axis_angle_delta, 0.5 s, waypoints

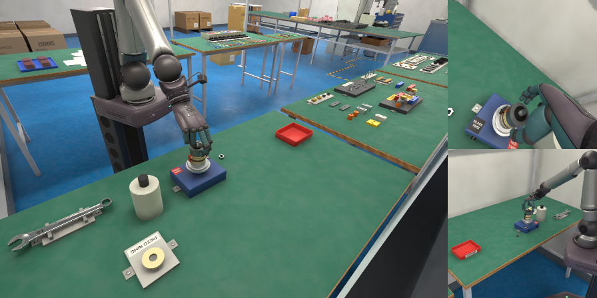R 486 -195 139, 0 0 -100, 93 -38 1, 62, tips 15 8 125, 24 85 125, 6 85 125, -10 40 66, -22 39 60. Base. Camera 810 -679 542, -35 74 -58, 89 46 4

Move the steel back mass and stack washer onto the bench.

position: -0.1 0.1 -0.4; gripper: 4.8; thumb: 0.0 1.1 0.0; index: 0.0 -1.1 0.0; middle: 0.0 -1.1 0.0; ring: 0.0 0.0 0.0; little: 0.0 0.0 0.0
base: 0.0 0.0 0.0
